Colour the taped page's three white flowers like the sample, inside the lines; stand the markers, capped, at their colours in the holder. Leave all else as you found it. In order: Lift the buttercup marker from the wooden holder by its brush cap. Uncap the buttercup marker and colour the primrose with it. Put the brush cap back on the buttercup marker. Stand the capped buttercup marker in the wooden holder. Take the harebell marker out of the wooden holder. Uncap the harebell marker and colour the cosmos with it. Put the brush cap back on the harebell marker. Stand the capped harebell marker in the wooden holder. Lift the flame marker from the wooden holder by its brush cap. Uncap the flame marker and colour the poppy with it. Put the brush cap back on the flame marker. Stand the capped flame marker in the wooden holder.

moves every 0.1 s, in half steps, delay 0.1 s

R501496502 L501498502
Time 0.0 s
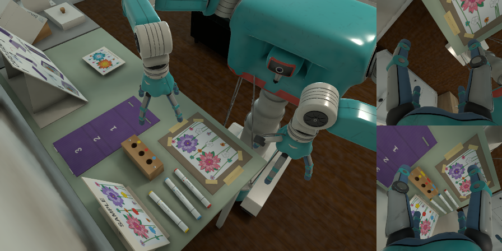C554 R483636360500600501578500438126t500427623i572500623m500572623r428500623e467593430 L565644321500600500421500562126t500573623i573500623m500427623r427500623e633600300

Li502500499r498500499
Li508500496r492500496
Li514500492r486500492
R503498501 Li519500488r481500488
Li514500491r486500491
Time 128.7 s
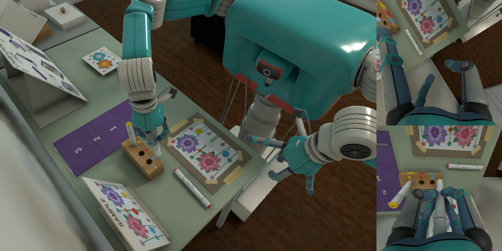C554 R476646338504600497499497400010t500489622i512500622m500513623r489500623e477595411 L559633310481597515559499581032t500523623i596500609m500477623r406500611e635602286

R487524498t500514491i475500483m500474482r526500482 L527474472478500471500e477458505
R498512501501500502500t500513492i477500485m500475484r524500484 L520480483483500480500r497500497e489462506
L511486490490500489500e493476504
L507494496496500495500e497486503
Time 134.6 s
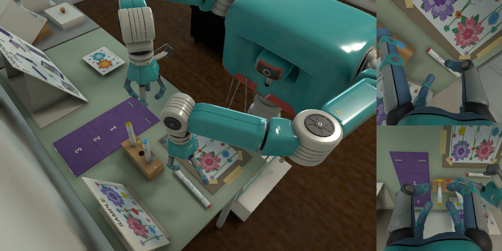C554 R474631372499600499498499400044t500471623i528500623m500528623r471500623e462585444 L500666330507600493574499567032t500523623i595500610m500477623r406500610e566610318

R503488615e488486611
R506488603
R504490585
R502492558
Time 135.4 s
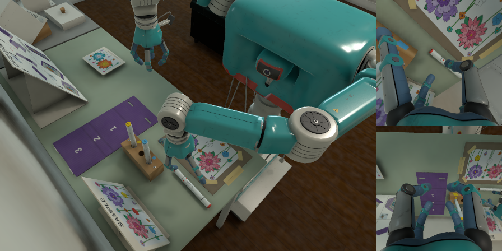C554 R474629399499600500498500400044t500471623i528500623m500528623r471500623e461582470 L499666330507600493574499567032t500523623i595500610m500477623r406500610e566611319

L500506500
L496516501
L494532502
L494546500500502500500
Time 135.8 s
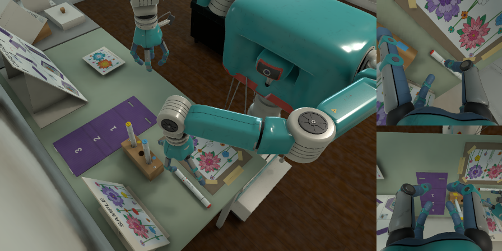C554 R474629399499600500498500400044t500471623i528500623m500528623r471500623e461582470 L498670330507600494574499567032t500523623i595500610m500477623r406500610e565613320

L496554499
L498552501
L501538502
L501522502
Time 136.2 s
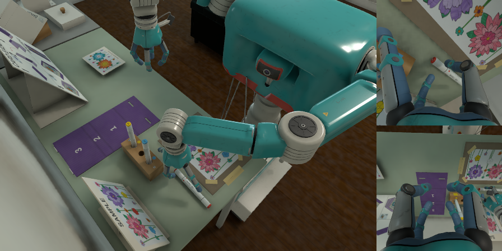C554 R474629399499600500498500400044t500471623i528500623m500528623r471500623e461582470 L498681330507600494575499566032t500523623i595500610m500477623r406500610e565619322

L501508502
hold
hold
L502498499
L503502501
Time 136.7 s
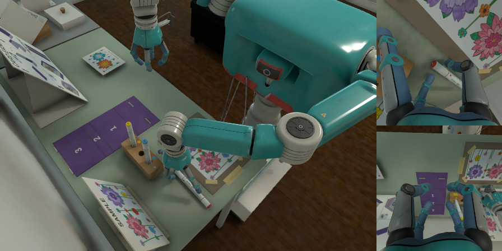C554 R474629399499600500498500400044t500471623i528500623m500528623r471500623e461582470 L497682330507600493575499566032t500523623i595500610m500477623r406500610e565619322

L501506502
L501508502500498500500
L501508502
L503508501
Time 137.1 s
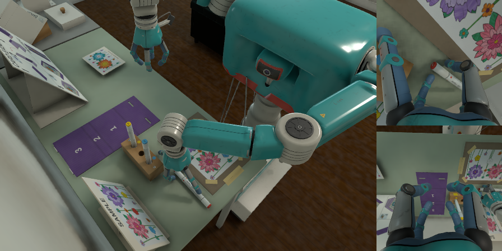C554 R474629399499600500498500400044t500471623i528500623m500528623r471500623e461582470 L497685330507600494574499567032t500523623i595500610m500477623r406500610e564621323

L503508501
L501496502
hold
hold
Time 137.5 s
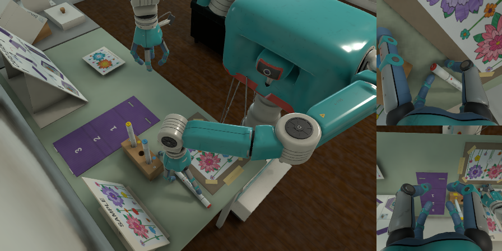C554 R474629399499600500498500400044t500471623i528500623m500528623r471500623e461582470 L497685330507600494574499567032t500523623i595500610m500477623r406500610e564621323

hold
hold
hold
L503498501t500494500i501500499m500505500r498500498
hold
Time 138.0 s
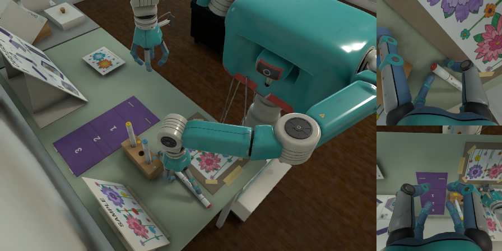C554 R474629399499600500498500400044t500471623i528500623m500528623r471500623e461582470 L497685330507600494574499567030t500522623i595500610m500478623r406500611e564621323

Lt500494500m500505500
Lt500494500m500505500
Lt500494500m500505500
Lt500494500m500505500
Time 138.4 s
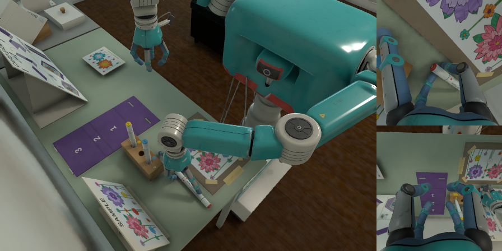C554 R474629399499600500498500400044t500471623i528500623m500528623r471500623e461582470 L498685330507600494574499567016t500514624i595500610m500484623r406500611e564621323

Lt500494500m500505500
Lt500496498m500505498
Lt500488492i499500500m500518489r499500499
Lt500480486i497500502m500529479r502500501
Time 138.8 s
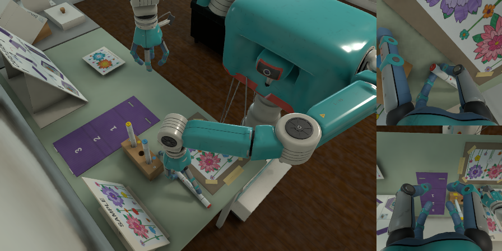C554 R474629399499600500498500400044t500471623i528500623m500528623r471500623e461582470 L498685330507600494574499567011t500511623i594500611m500486623r407500611e564621323

L501490502t500477483i495500504m500532475r504500503
L501476502i496500503r505500504
L503458503501496502500i497500502r503500502
L507438508504486505500i498500501r502500501
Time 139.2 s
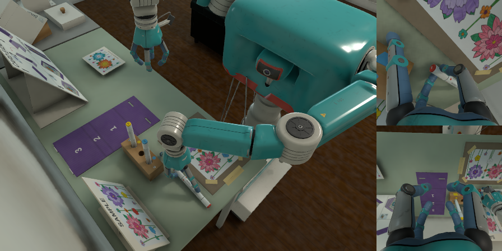C554 R474629399499600500498500400044t500471623i528500623m500528623r471500623e461582470 L498679331506600494572500569009t500509622i585500618m500487622r414500617e565618322

L513434515505474509500t500478485i499500500
L520452523507460510500r503500502
L522472529511452513500r505500503
L524478530513448515500
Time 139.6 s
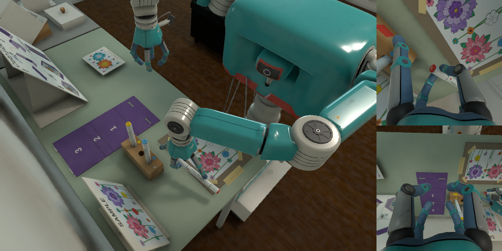C554 R474629399499600500498500400044t500471623i528500623m500528623r471500623e461582470 L501671335499600500553501585009t500510622i581500620m500487622r417500618e570614314

L524478530513448513500
L524480530516450510500
L522480531518450509500r502500501
L522478529518448509500
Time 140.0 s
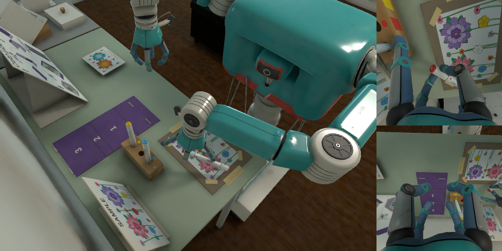C554 R474629399499600500498500400044t500471623i528500623m500528623r471500623e461582470 L505667342488599508517494598009t500510622i581500620m500487622r420500620e577615307

L524478530520448508500
L525480532521450508500
L524480530521450506500
L524480528522450503500
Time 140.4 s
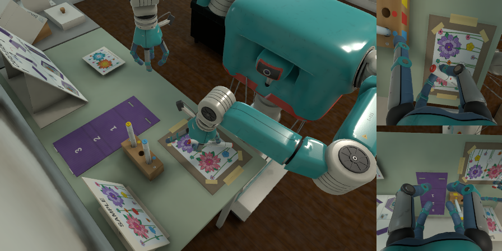C554 R474629399499600500498500400044t500471623i528500623m500528623r471500623e461582470 L511662349476596517476477594009t500510622i581500620m500487622r421500621e583616302

L522478531524452503500
L522480531526452502500
L522478531527452504500
L524480528528454502500
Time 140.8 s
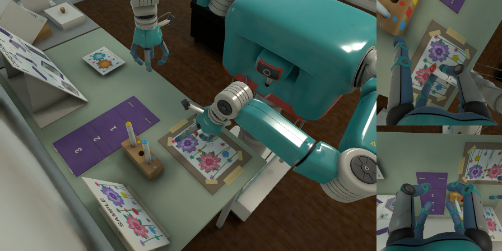C554 R474629399499600500498500400044t500471623i528500623m500528623r471500623e461582470 L514659355467591524450462577009t500510622i581500620m500487622r421500621e588619298

R505494496 L523478520530454501500
R510488486497498497500 L521480501531454498500
R522476470493496492500 L520480483531456498500
R533464447489496485500 L519480473533458498500
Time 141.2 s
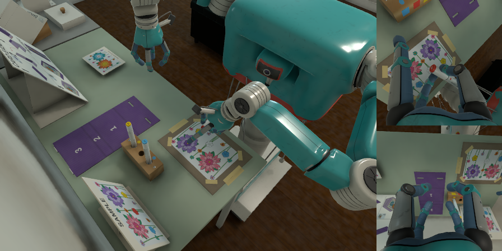C554 R476627395502600497499497400044t500471623i528500623m500528623r471500623e461582467 L519655356457585531428447546009t500510622i581500620m500487622r421500621e596623295

R544452429484494482500 L519480469534458495500
R551446418481492479500 L519480467536460495500
R555442415480490477500 L519480467536462495500
R556442413480492477500e511490431 L519482467536460495500
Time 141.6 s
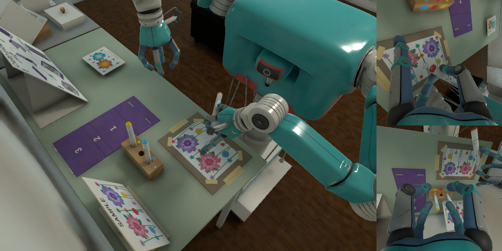C554 R488614376521597484504483402044t500471623i528500623m500528623r471500623e461581454 L523650348448576539418443502009t500510622i581500620m500487622r421500621e608628291

R556442413480492477500e514490434 L519482467538462494500
R556442413478492478500e516494434 L519480467539464491500
R556444413479492480500e519498435 L519480467539466491500
R556446413479492480500e522502432 L517480469539466491500
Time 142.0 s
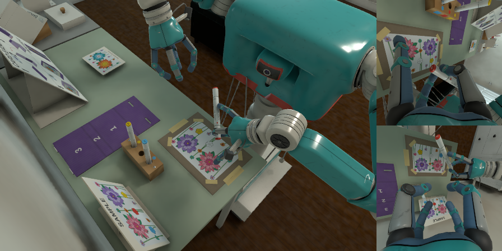C554 R499604358536590473506469405044t500471623i528500623m500528623r471500623e465579439 L526647342441568544419451468009t500510622i581500620m500487622r421500621e620631289

R554464421481494481500e521506436 L519480469541468491500
R550500440487496487500e514514453 L519480467543470490500
R539524458492498494500e507518470 L517480467545470490500
R526528477 L517480467544472488500
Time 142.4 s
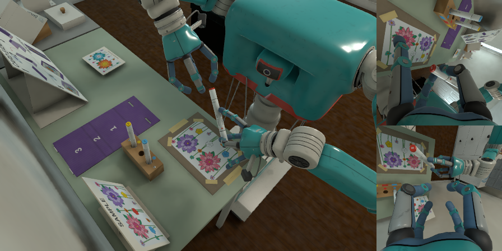C554 R510602344545583466506460409044t500471623i528500623m500528623r471500623e469582428 L530643335434557549428472437009t500510622i581500620m500487622r421500621e631634288

R516518491 L517482469541474489500
R506506500500500500500 L515484474535478491500
L511486482529484493500
L508490487520488496500
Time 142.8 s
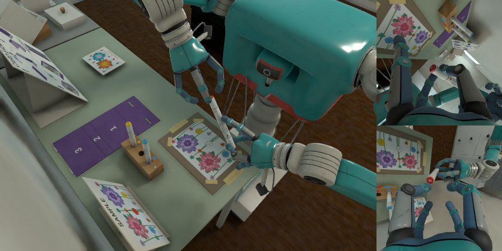C554 R512605343546582466505459409044t500471623i528500623m500528623r471500623e469583427 L533639328429547552440498420009t500510622i581500620m500487622r421500621e638636289

L504494494510494499500
L504496499504498499500
hold
L501498502
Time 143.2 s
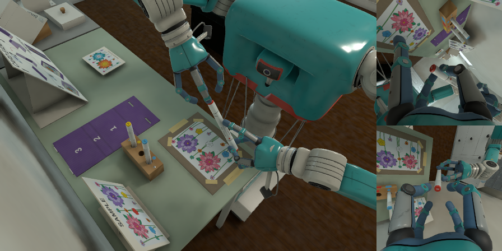C554 R512605343546582466505459409044t500471623i528500623m500528623r471500623e469583427 L533639328428546552441501419009t500510622i581500620m500487622r421500621e640636289

hold
Lt500479485r491500494
Lr489500493
Li497500502r489500493
Lr490500492
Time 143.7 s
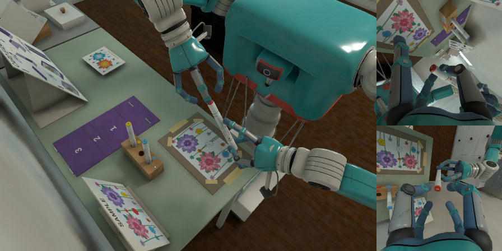C554 R512605343546582466505459409044t500471623i528500623m500528623r471500623e469583427 L533639328428546552441501419009t500510622i579500621m500487622r409500613e639636289

Lr493500494
Li497500501r495500496
Lr495500496
Li497500501
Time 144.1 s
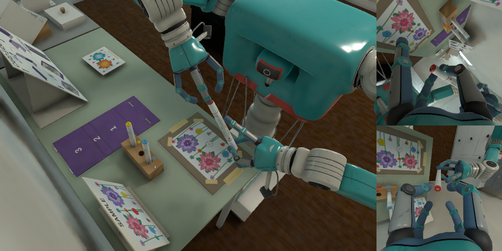C554 R512605343546582466505459409044t500471623i528500623m500528623r471500623e469583427 L533639328428546552441501419009t500510622i575500623m500487622r404500609e639636289

hold
hold
R504504501
R508512499499500498500
R516524497
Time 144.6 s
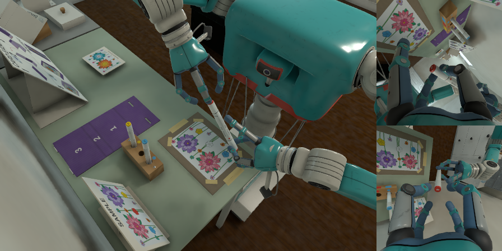C554 R513607343546582466505459409044t500471623i528500623m500528623r471500623e469584427 L533639328428546552441501419009t500510622i575500623m500487622r404500609e639636289

R521536493
R527544487
R530550482
R530546482
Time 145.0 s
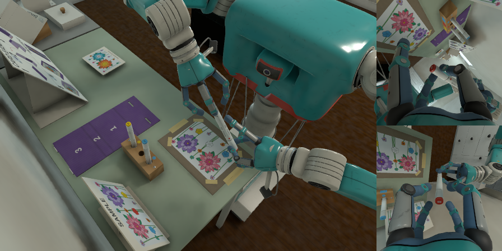C554 R518616340546582466505459409044t500471623i528500623m500528623r471500623e469588424 L533639328428546552441501419009t500510622i575500623m500487622r404500609e639636289

R526538483
R517526488e505510488
R511516494e504502492
hold
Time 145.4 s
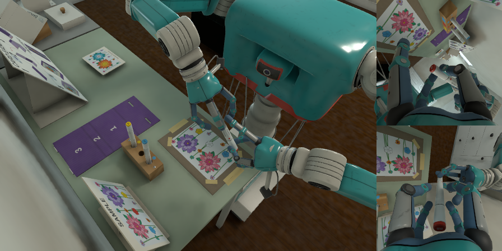C554 R522623337546582466505459409044t500471623i528500623m500528623r471500623e470591421 L533639328428546552441501419009t500510622i575500623m500487622r404500609e639636289

R504500501
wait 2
R501496502
hold
R503498501t500505500i495500500m500495500r506500500
R504502501500498500500
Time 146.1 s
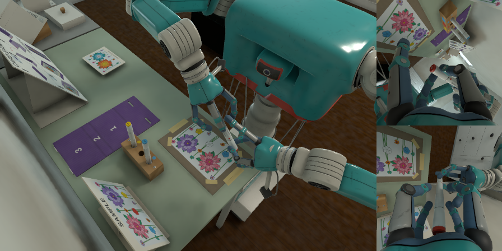C554 R522623337546582466505459409044t500471623i528500623m500528623r471500623e470591421 L533639328428546552441501419009t500510622i575500623m500487622r404500609e639636289

R506506498501498497500t500505500i495500500m500495500r506500500
R508508498t500505500i494500500m500495500r506500500
R510510497t500505500i495500500m500495500r506500500
R511510496502498499500t500505500i494500500m500495500r506500500
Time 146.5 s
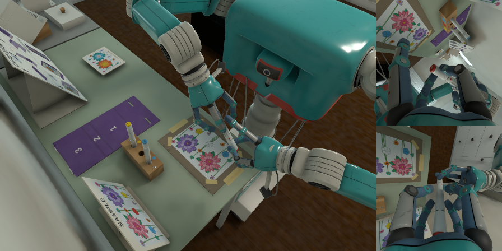C554 R523625336548581467505460409031t500478623i522500623m500522623r479500624e471592420 L533639328428546552441501419009t500510622i575500623m500487622r404500609e639636289

R510508497t500505500i494500500m500494500r506500500
R506506500t500505500i494500500m500494500r506500500
R504504501t500505500i494500500m500494500r506500500
R504502501t500505500i494500499m500494499r507500499
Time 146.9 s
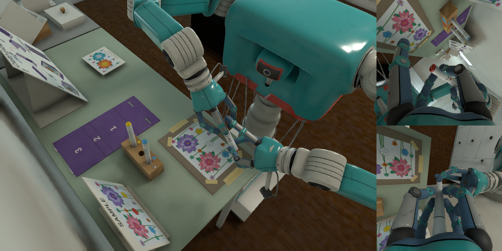C554 R524627336548582468506460408017t500485623i515500624m500515624r486500624e471593419 L533640328428546552441501419009t500510622i575500623m500487622r404500609e640636289

Rt500505500i494500499m500494499r505500499
Rt500501500i497500499m500498499
Rt500509495i485500492m500485492r516500491
Rt500518488i473500481m500473481r528500480
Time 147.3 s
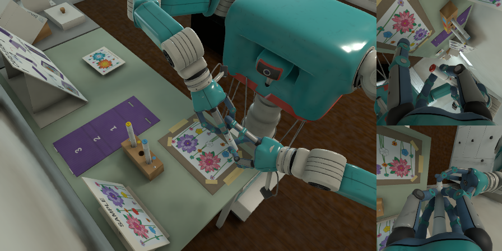C554 R524627336548582468506460408013t500488623i513500624m500514624r487500624e471593419 L533640328429547552441501419009t500510622i575500623m500487622r404500609e640636289

Rt500523484i466500473m500467474r535500472
Ri467500474
Rt500521485r533500473
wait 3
R499494503
R496488506
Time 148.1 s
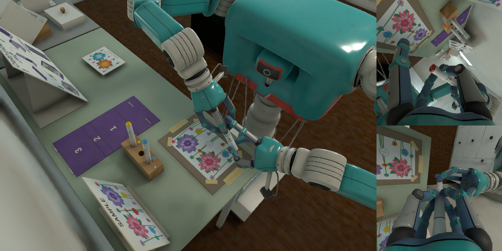C554 R524627336548582468506460408010t500489622i512500623m500513623r488500623e471593419 L533639328428546552441501419009t500510622i575500623m500487622r404500609e640636289

R494484506t500518487i471500478m500470478r530500477
R492480507t500515490i474500482m500474483r527500481
R489474510t500518488i472500479m500471479r529500478
R483468512t500520486i469500476m500469476r532500475
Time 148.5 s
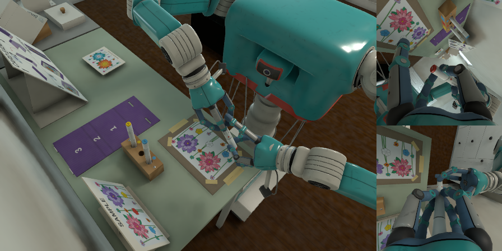C554 R523624337548582468506461408010t500489622i512500623m500513623r488500623e471592420 L533639328428546552441501419009t500510622i575500623m500487622r404500609e639636289

R478460516t500519487i470501478m500470478r531501477
R478458518t500514491i476501484m500476484r525501483
R476460524503500503500i476501484r525501483e495474523
R478474530507502508500i476501484r525501483
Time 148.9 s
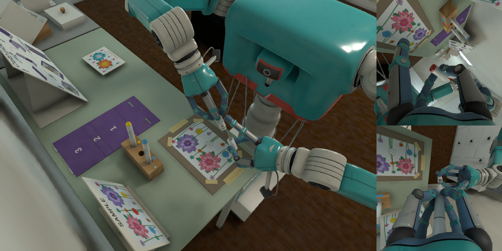C554 R518616340547582468506461408011t500489622i512500623m500513623r488500623e469588424 L533639328428546552441501419009t500510622i575500623m500487622r404500609e639636289

R494526540516506518500t500515491i476501484r525501483
R510582545526510529500
R519606544530512534500
R521608546528514535500e518488477
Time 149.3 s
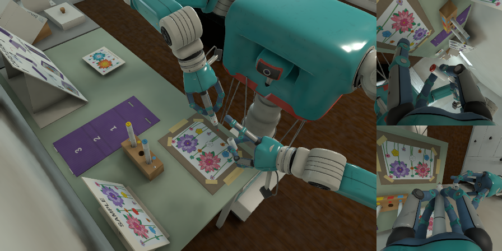C554 R518630350529594481506478403011t500489622i512500623m500513623r488500623e470585424 L533639328428546552441501419009t500510622i575500623m500487622r404500609e639636289

R523610545526514536500
R520608544526512534500t500517489i473501480m500473481r528501480
R517596534521510527500t500516490i474501482m500475483r527501481
R512580524514506518500t500515491i476501484m500476484r525501483
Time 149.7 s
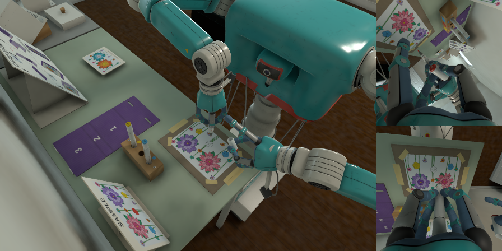C554 R521654359504600497499497400011t500489622i512500623m500513623r488500623e475586416 L533639328428546552441501419009t500510622i575500623m500487622r404500609e639636289

R506556513507504510500i476501484r525501483
R504534505i475501483r525501483e505508490
R501514502e501502497
hold
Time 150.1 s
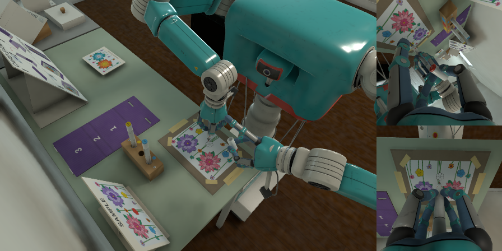C554 R521663360499600500498500400011t500489622i512500623m500513623r488500623e477589413 L533639328428546552441501419009t500510622i575500623m500487622r404500609e639636289

R501498502
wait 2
R503500501
R505506503
R506508504
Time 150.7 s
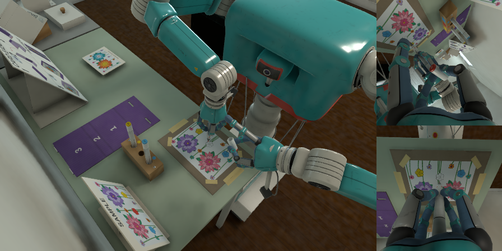C554 R522663360499600500498500400011t500489622i512500623m500513623r488500623e477589413 L533639328428546552441501419009t500510622i575500623m500487622r404500609e639636289

R506508504
R505508503
R505508503
R506506504
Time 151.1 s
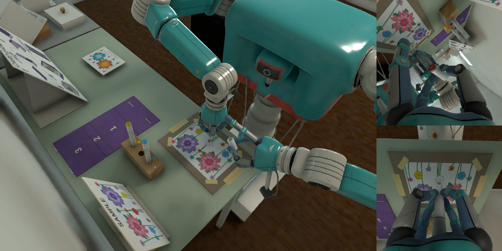C554 R522666361499600500498500400011t500489622i512500623m500513623r488500623e477590412 L533639328428546552441501419009t500510622i575500623m500487622r404500609e639636289

R506506504i475501483r525501483
R503506503i475501483r525501483
R501506502i475501483r525501483
R500504500i475501483r525501483
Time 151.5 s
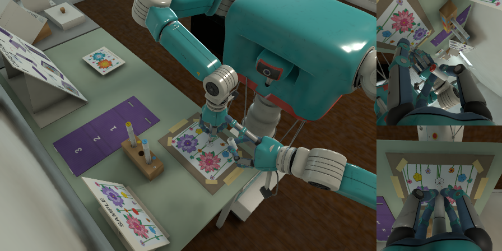C554 R523668361499600500498500400011t500489622i512500623m500513623r488500623e477592412 L533639328428546552441501419009t500510622i575500623m500487622r404500609e639636289

R502504499i475501483r525501483
R501498502i475501483r525501483
R501496502t500517489i473501481m500473482r528501480
Ri473501480m500473481r528501480
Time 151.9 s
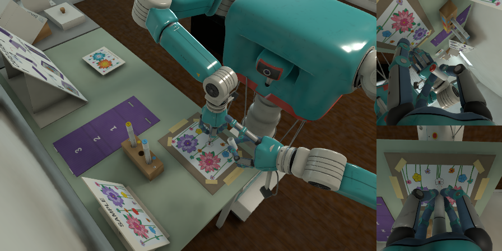C554 R523668361499600500498500400011t500489622i512500623m500513623r488500623e477592412 L533639328428546552441501419009t500510622i575500623m500487622r404500609e639636289

Ri473501480r528501480
Ri473501480r528501480
Ri473501480r528501480
Ri473501481m500474482r527501480
R501498502t500515491i475501483m500476484r525501483
R501500502i475501483r525501483
R503500503i475501483r525501483
R504502505t500516490i474501482m500474483r527501481
R502500506t500518488i471501479m500472480r530501478
R497500505t500520486i469501475m500469476r532501474
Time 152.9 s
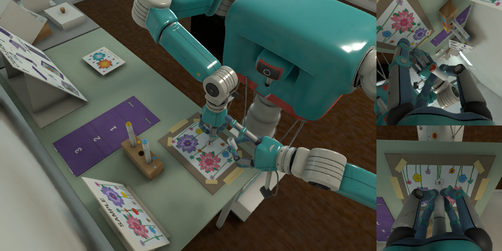C554 R523668362499600500498500400011t500489622i512500623m500513623r488500623e477592412 L533639328428546552441501419009t500510622i575500623m500487622r404500609e639636289

R496498501t500521485i468501474m500468475r533501473
R496498499i468501474r533501473
R497498497t500518488i471501478m500471479r530501478
R500498494t500514491i476502483m500476484r525502483
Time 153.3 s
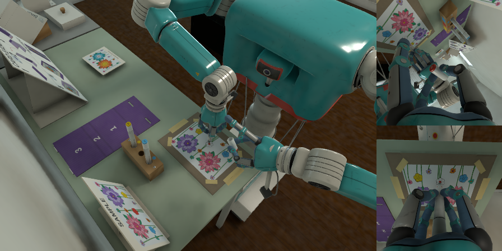C554 R522668362499600500498500400010t500489622i512500623m500512623r488500623e476592412 L533639328428546552441501419009t500510622i575500623m500487622r404500609e639636289

R504500494i475502483r525502483
R508498498i475502483r525502483
R509498501t500516490i474502482m500475483r527502481
R508498504t500518488i471502479m500472480r530502478
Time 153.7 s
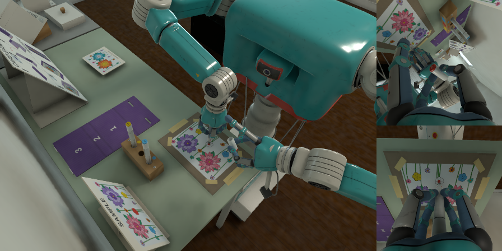C554 R523668361499600500498500400011t500488622i512500623m500513623r488500623e477592411 L533639328428546552441501419009t500510622i575500623m500487622r404500609e639636289

R504498507t500515491i475502483m499476484r525502483
R501498508i475502483r525502483
R498498507i475502483r525502483
R495498504i475502483r525502483
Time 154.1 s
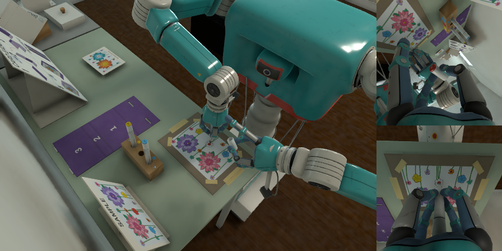C554 R523668362499600500498500400011t500489622i512500623m500513623r488500623e477592412 L533639328428546552441501419009t500510622i575500623m500487622r404500609e639636289

R494498500i475502483r525502483
R495498497i475502483r525502483
R494498496i475502483r525502483
R494498494i475502483r525502483
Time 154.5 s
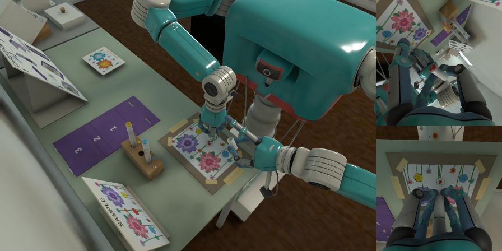C554 R522668362499600500498500400011t500488622i512500623m500513623r488500623e476592412 L533639328428546552441501419009t500510622i575500623m500487622r404500609e639636289

R498498492i475502483r525502483
R504498494i475502483r525502483
R509498495i475502483r526502483
R511498496i475502483m499476484r526502483
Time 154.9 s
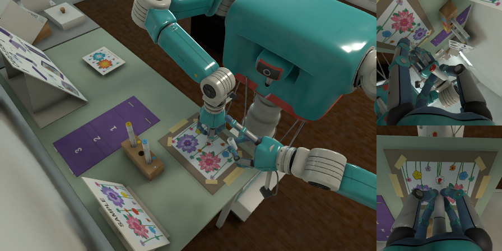C554 R522668360499600500498500400011t500488622i512500623m500513623r488500623e477592411 L533639328428546552441501419009t500510622i575500623m500487622r404500609e639636289

R511498501i475502483m499476484r526502482
R510498505i475502483m499476484r526502482
R509498508i475502483m499476484r526502482
R507500508i475502483m499476484r526502482
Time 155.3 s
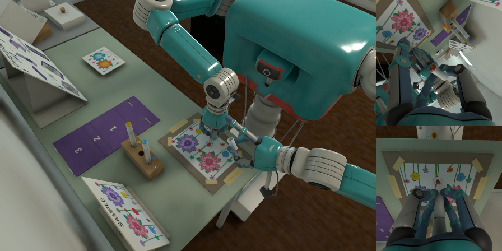C554 R524668360499600500498500400011t500489622i512500623m500513623r488500623e478592411 L533639328428546552441501419009t500510622i575500623m500487622r404500609e639636289

R505500509i475502483m499476484r526502482
R502498512t500516490i474502482m499475483r527502481
R497498511t500518489i471502479m499472480r530502478
R495500510t500516490i474502481m499474482r528502480
